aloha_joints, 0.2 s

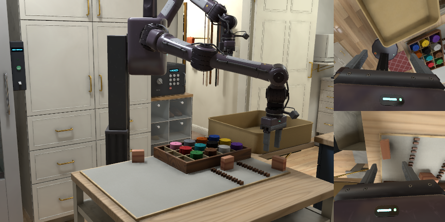R joints 69 48 -73 37 -80 -9 -55, 547 -507 97, -1 1 -100, -76 -65 0, 64. L joints 151 -8 -134 97 -27 54 -158, 441 -56 373, 0 0 -100, 0 -100 0, 110. Torso joints 886. Base. Camera 108 -1868 523, 2 98 -21, 100 -2 1
[2.640, -0.132, -2.340, 1.691, -0.476, 0.947, -2.764, 1.00, 1.211, 0.846, -1.276, 0.648, -1.399, -0.154, -0.953, 0.58, 0.886, 0.000, 0.000, 0.000]

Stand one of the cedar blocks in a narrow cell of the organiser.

[2.641, -0.131, -2.339, 1.693, -0.476, 0.948, -2.763, 1.00, 1.258, 0.731, -1.324, 0.407, -1.373, -0.124, -1.070, 0.58, 0.886, 0.000, 0.000, 0.000]
